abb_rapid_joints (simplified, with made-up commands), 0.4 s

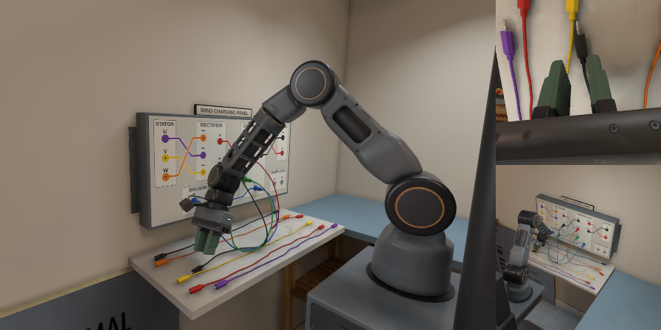R joints -16 37 105 38 44 -116, 481 203 56, -9 41 -91, 97 22 0, 22. Torso joints 503. Base. Camera -62 615 378, 69 -71 -15, -72 -70 3
MoveAbsJ [-15.9,36.7,104.6,37.6,43.6,-115.8], v10, fine, tool0;
g_MoveTo 21.7;
Set_torso [503.5];
Set_base [0.0,0.0,0.0];

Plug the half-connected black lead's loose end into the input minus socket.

MoveAbsJ [-16.1,37.7,103.9,38.0,43.1,-115.9], v20, fine, tool0;
Set_base [0.2,0.0,0.0];
